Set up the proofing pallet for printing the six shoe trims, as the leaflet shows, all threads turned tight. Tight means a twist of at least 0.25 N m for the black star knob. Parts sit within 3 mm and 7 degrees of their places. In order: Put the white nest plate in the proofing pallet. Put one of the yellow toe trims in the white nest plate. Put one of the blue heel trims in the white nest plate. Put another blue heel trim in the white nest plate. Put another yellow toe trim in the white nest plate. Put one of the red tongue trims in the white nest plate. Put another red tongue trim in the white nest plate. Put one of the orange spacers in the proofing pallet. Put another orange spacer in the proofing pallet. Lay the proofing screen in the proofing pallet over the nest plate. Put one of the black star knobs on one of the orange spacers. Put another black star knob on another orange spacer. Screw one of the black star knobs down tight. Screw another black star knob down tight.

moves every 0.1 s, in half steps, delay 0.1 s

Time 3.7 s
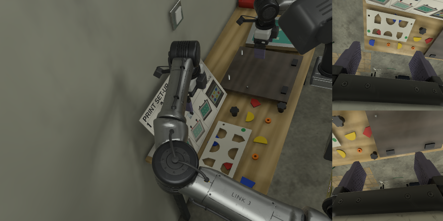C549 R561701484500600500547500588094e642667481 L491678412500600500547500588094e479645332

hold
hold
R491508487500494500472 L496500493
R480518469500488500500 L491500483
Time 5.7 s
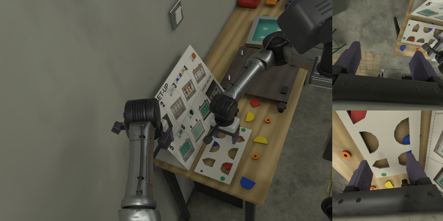C549 R513743412500600500414500551066e572691471 L462678362500600500547500588094e466650283

R488504484500494500500
hold
L499500502
hold
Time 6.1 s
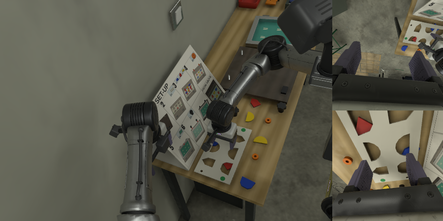C549 R510743409500600500412500548066e567693467 L462678361500600500547500588094e466650281

R500504500
R498520499
R498538499500498500500
R501556498
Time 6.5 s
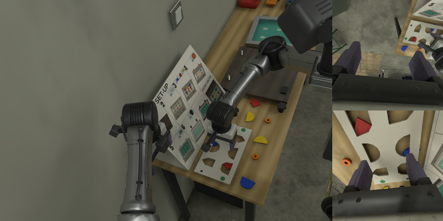C549 R510746409500600500412500548066e567693467 L461678361500600500547500588094e466650281

R501562498
R500550500
R500530500
R500514500 L500500500
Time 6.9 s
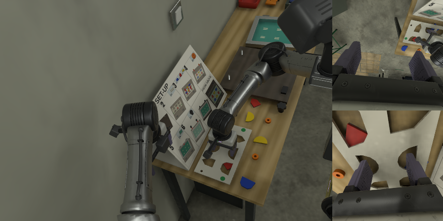C549 R510757408500600500412500547066e567699466 L462678361500600500547500588094e466650281

R500504500
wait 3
R500500500500500500474
hold
hold
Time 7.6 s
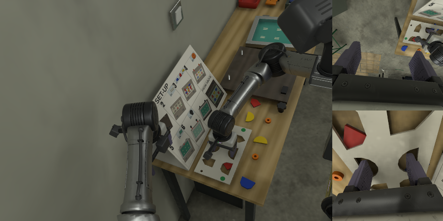C549 R510758408500600500412500547066e568700465 L462678361500600500547500588094e466650281

hold
hold
hold
R500498500
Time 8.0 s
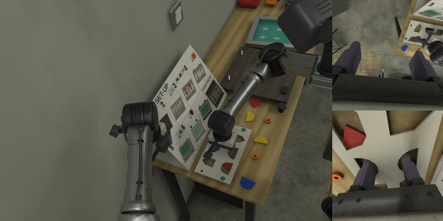C549 R510758408500600500412500547053e568700465 L462678361500600500547500588094e466650281

R500482500
R499462502
R503430509
R514410523
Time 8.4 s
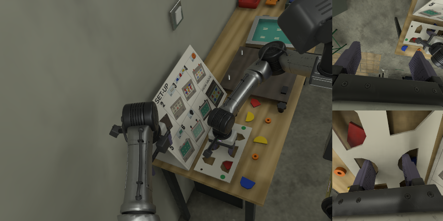C549 R510753409500600500412500547053e568698466 L462678361500600500547500588094e466650281

R535428558
R556466592
R571492611e613470556
R573498613e619468550
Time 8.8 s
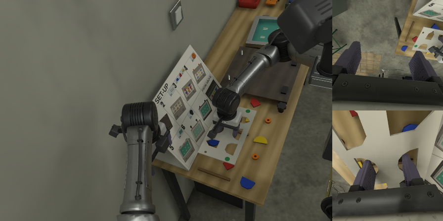C549 R518741422500600500412500547053e577691474 L461678361500600500547500588094e466650281

R568500614e620470540
R568500614e619474529
R571498613e617472520
R571500613e613470513
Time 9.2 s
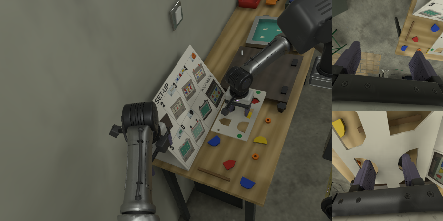C549 R533741445500600500412500547053e602685482 L461678361500600500547500588094e466650281

R570500615e603466506
R568500614
R568498614
R571498613
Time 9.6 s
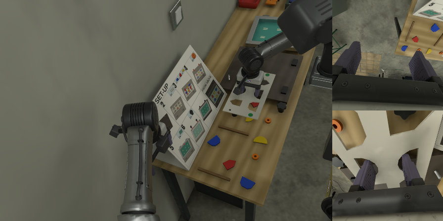C549 R547741468500600500412500547053e623678484 L462678361500600500547500588094e467650281

R571498613
R569498612
R568502608
R562508600
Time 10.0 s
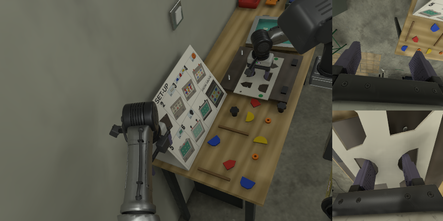C549 R561741491500600500412500547053e638674481 L462678361500600500547500588094e467650281

R543526571
R523542540
R507540512
R501526502
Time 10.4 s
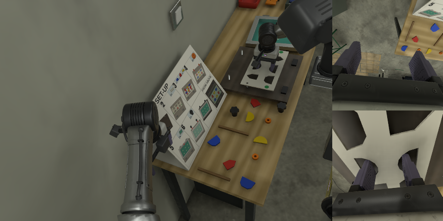C549 R569747504500600500412500547053e643673480 L462678361500600500547500588094e466650281

hold
hold
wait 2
R498502499
R500506500
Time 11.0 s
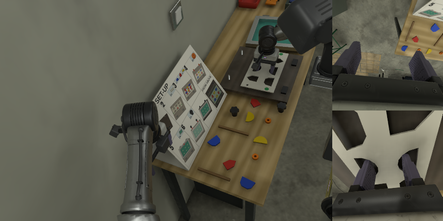C549 R570749504500600500412500547052e642674480 L462678361500600500547500588094e467650281

R500508500
R500506500
R498506499
R500508500
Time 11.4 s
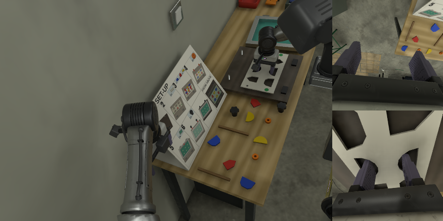C549 R569751504500600500412500547052e642674480 L462678361500600500547500588094e467650281

R500510500
R500508500
hold
hold
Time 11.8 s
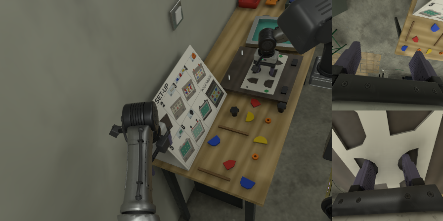C549 R569753504500600500412500547052e641675481 L462678361500600500547500588094e467650281

hold
R500500500500500500510
R500500500500500500508
hold
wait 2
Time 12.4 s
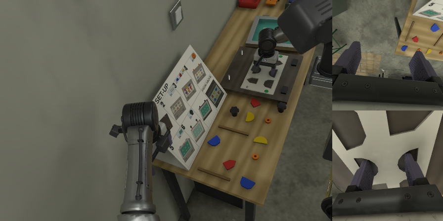C549 R569753504500600500412500547062e641675481 L462678361500600500547500588094e466650281

hold
R500490500
R500472500
R491454483
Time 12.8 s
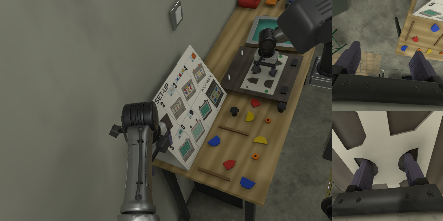C549 R569752504500600500412500547060e641675480 L462678361500600500547500588094e466650281

R477444449500498500500
R461452415500494500500
R449472391498492499500
R444492379498492499500e459512511
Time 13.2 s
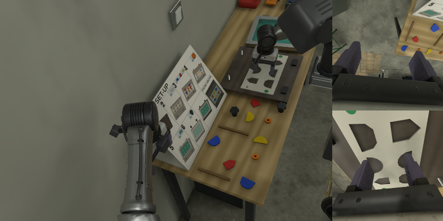C549 R565742495500600501411500546060e642673480 L462678361500600500547500588094e466650281

R441500374500494500500e444516513
R441504374500494500500e431518513
R443512375498492499500
R448522387498492499500
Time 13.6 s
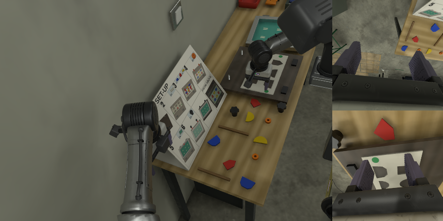C549 R554741470500600501409500541060e632676483 L462678361500600500547500588094e467650281

R456534403
R468536426500496500500
R479528452
R489518474
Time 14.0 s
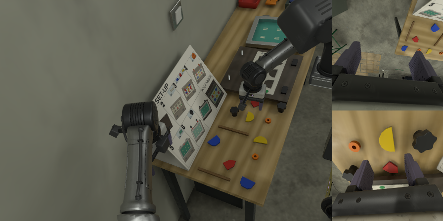C549 R544747450500600500407500537060e617683483 L461678361500600500547500588094e466650281

hold
hold
hold
R499512502500500500482
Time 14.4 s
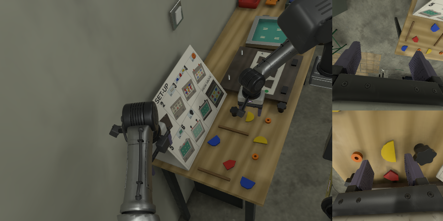C549 R543749446500600500407500537060e614685483 L462678361500600500547500588094e466650281

R498526499
R498540499
R500544500
R500536500
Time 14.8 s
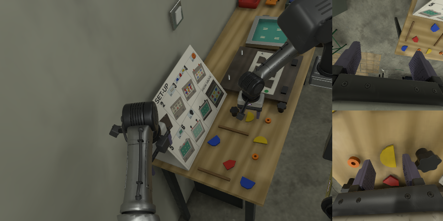C549 R543755446500600500407500537049e613687482 L462678361500600500547500588094e466650281

R500522500
R500510500
hold
hold
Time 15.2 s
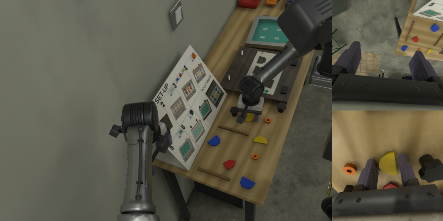C549 R543759446500600500407500537042e612689482 L462678361500600500547500588094e466650281

hold
R500500500500500500481
hold
hold
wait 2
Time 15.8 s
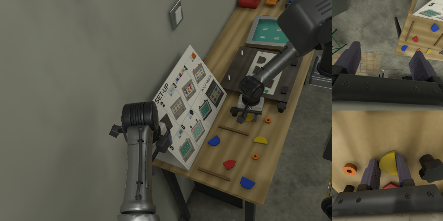C549 R543759446500600500407500537031e612689482 L462678361500600500547500588094e466650281

hold
R500490500
R500472500
R502446509500502500490
R507418525
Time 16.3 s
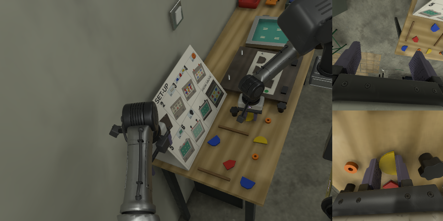C549 R543757446500600500407500537030e613689482 L462678361500600500547500588094e466650281

R517416555500504500500
R529440592500506500500
R538470618498506499500
R541490629498506499500
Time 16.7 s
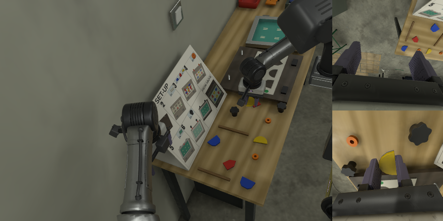C549 R546742457500600500408500539030e622680483 L461678361500600500547500588094e466650281

R538498630500506500500
R538500630502506501500
R539502628502506501500
R540506627502506501500e520486497
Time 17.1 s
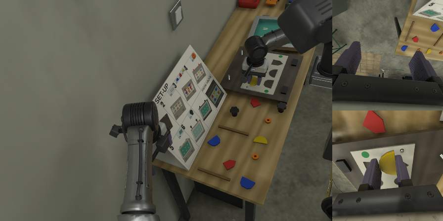C549 R554741483500600499410500543030e633676482 L462678361500600500547500588094e466650281

R536518611
R525534583502504501500
R515544548
R505540518
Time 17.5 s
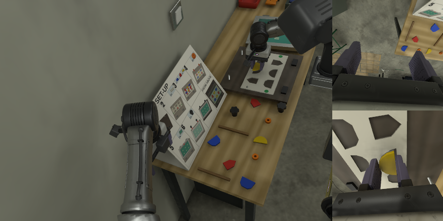C549 R561744506500600500411500546030e636675482 L462678361500600500547500588094e466650281

R499526504
hold
hold
hold
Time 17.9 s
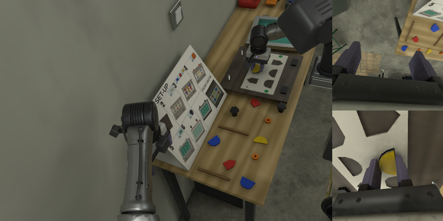C549 R562750508500600500411500546030e634676482 L462678361500600500547500588094e467650281

R501502498
R501506498
R500508500
R498508499
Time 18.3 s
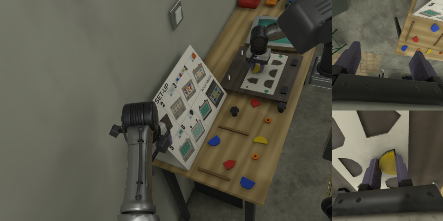C549 R562751508500600500411500547030e634676482 L462678361500600500547500588094e467650281

hold
R500502500
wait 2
R500500500498500499517
hold
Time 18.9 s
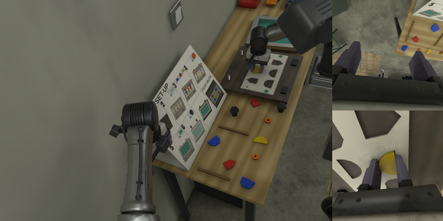C549 R562752508500600500411500547030e634677482 L462678361500600500547500588094e467650281

R500500500500500500500
hold
hold
hold
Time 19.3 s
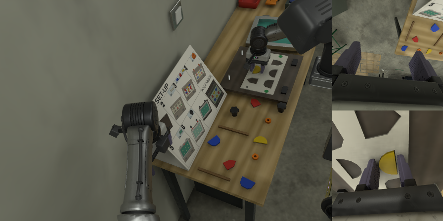C549 R562752508500600500411500547041e634677482 L462678361500600500547500588094e467650281

hold
hold
R500490500
R498474499
R487456481500502500500
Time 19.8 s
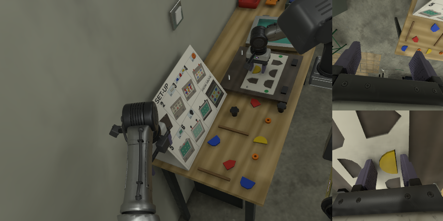C549 R562750508500600500411500546047e634677482 L462678361500600500547500588094e467650281

R468448453500506500500
R448456422500510500500
R432476400500514500500
R424492390500516500500e445508509
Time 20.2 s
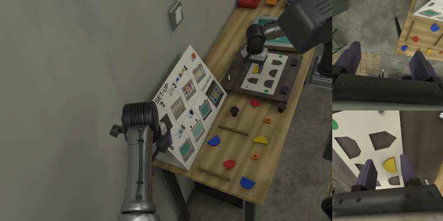C549 R554741497500600500414500551047e633675482 L462678361500600500547500588094e467650281

R424500385498516499500
R425500388498518499500
R425502388500520500500
R425500388500520500500
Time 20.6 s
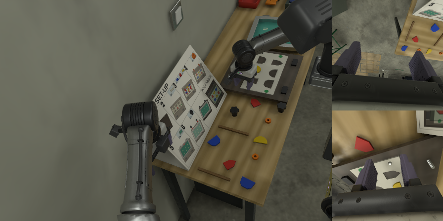C549 R539741474500600500421500561047e621678484 L462678361500600500547500588094e466650281

R424500385500520500500
R423500387498520499500
R425502388498518499500e394522479
R426506390500518500500e392518472
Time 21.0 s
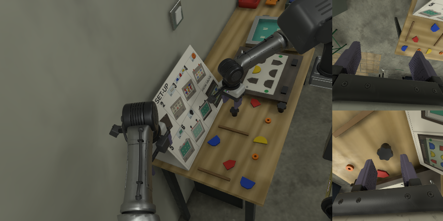C549 R523741451500600500430501572047e601684482 L462678361500600500547500588094e466650281

R426512390499518502500
R432522398499516502500
R443532412500512500500
R457534435500508500500
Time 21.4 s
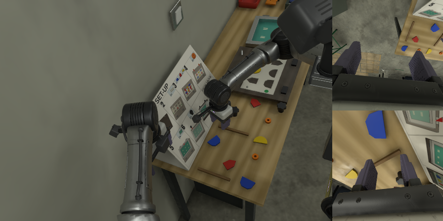C549 R509744430500600500439500580047e579689475 L461678361500600500547500588094e466650281

R471528458
R485518479500502500500
hold
R499502498
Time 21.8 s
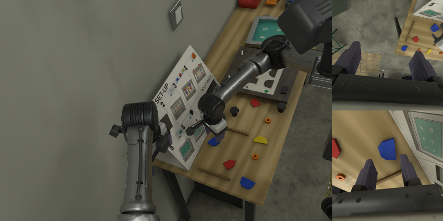C549 R504749422500600500442500581047e570694469 L462678361500600500547500588094e467650281

R500500500
hold
R499506502
R498518501
R498534499
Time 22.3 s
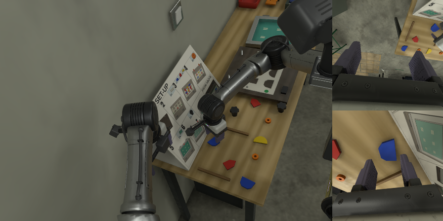C549 R503750422500600500442500581047e570694469 L462678361500600500547500588094e466650281

R500544500
R500542500499502502500
R500528500
R500516500500500500500
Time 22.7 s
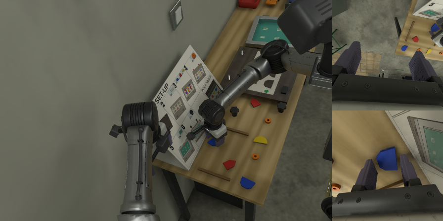C549 R503758422500600500443500582047e570698467 L462678361500600500547500588094e466650281

hold
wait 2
R500500500500500500481
hold
hold
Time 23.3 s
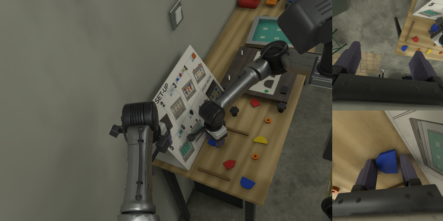C549 R503759422500600500442500582047e570699467 L462678361500600500547500588094e466650281

hold
hold
hold
R500490500
R500470500
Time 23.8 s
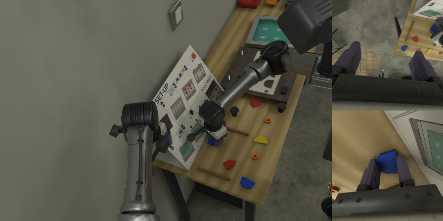C549 R503759422500600500442500582034e570699467 L462678361500600500547500588094e466650281

R506442508500498500490
R515414525500494500500e519450529
R533416556500492500500e546444543
R555442587500490500500e579454551
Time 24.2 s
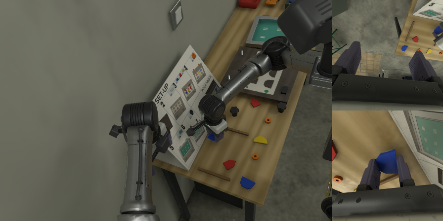C549 R505749423500600500441500581034e571694470 L461678360500600500547500588094e466650281

R574476610500488500500e604468550
R580492618500486500500
R577498619501484498500
R575500618501484498500
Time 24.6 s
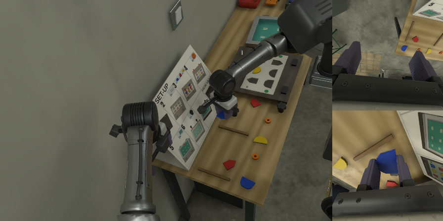C549 R518741444499600500434500575034e591686480 L462678361500600500547500588094e466650281

R575500618500484500500
R578502617500484500500
R578500617500484500500
R577500619500484500500
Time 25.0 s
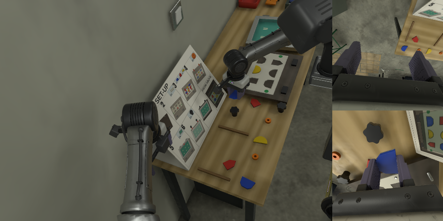C549 R533741468500600499426500567034e612681484 L462678361500600500547500588094e466650281

R575500618500484500500
R577500619502484501500
R577500619502484501500
R577500619500484500500e541478496
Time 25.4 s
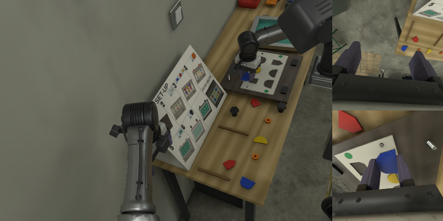C549 R549741492500600499419500558034e628677483 L462678361500600500547500588094e466650281

R575504614500486500500
R571508613502488501500
R562522594502490499500
R542540563
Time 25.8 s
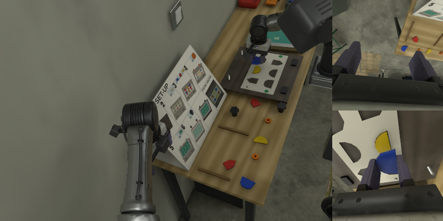C549 R564742516499600499413500550034e636674482 L462678361500600500547500588094e466650281

R520544531500496500500
R505536510
R500520500
hold
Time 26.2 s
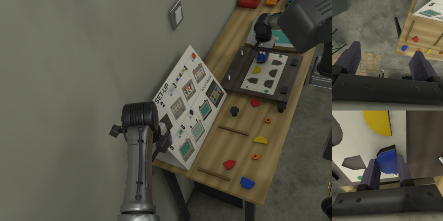C549 R570749525500600499412500547034e635676482 L462678361500600500547500588094e466650281

hold
hold
R500502500
R500506500
R500508500
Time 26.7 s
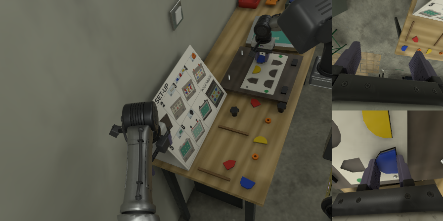C549 R570750524500600499412500547034e635676482 L462678361500600500547500588094e466650281

R498508499
hold
hold
hold
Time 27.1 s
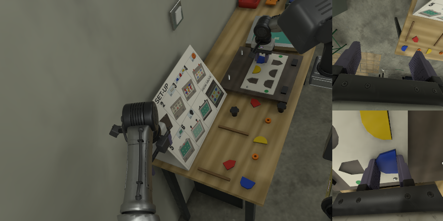C549 R570752524500600499412500547034e634677482 L462678361500600500547500588094e466650281

R500500500501500498513
hold
hold
hold
hold
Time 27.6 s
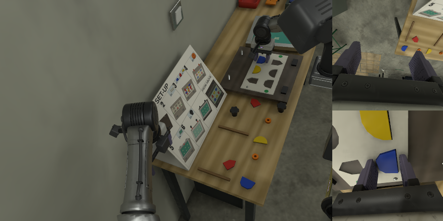C549 R570752524501600500412501547047e634677482 L462678361500600500547500588094e466650281

hold
R500490500
R500474500
R495456482502496501500
R484448447500488500500
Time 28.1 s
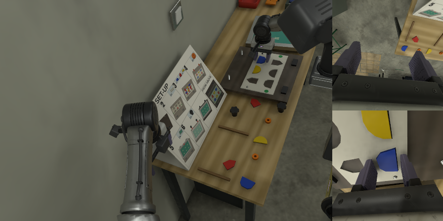C549 R570749524501600500412501547047e634676482 L462678361500600500547500588094e466650281

R475456409500480500500
R468476384500474500500
R463492372500470500500
R462500370498468499500
